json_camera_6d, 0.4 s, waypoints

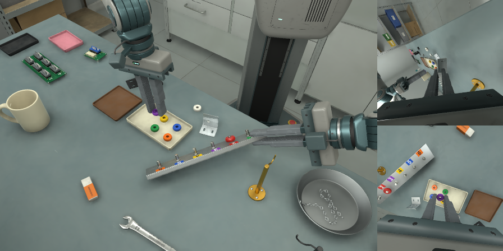R -84 -44 735, 13 72 69, -86 -26 44, 23. L 166 28 678, -79 7 61, 29 92 26, 11. Camera 617, 0 -65 -76
{"right": {"position": [-0.084, -0.044, 0.735], "rotation": [-0.492, 0.648, -0.582, -0.861, -0.263, 0.436], "gripper": 0.023}, "left": {"position": [0.166, 0.028, 0.678], "rotation": [0.546, -0.385, 0.744, 0.290, 0.920, 0.264], "gripper": 0.011}}

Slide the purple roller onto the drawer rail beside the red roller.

{"right": {"position": [0.015, -0.007, 0.691], "rotation": [-0.272, 0.479, -0.835, -0.923, 0.115, 0.367], "gripper": 0.000}, "left": {"position": [0.166, 0.028, 0.678], "rotation": [0.545, -0.386, 0.744, 0.289, 0.920, 0.266], "gripper": 0.000}}
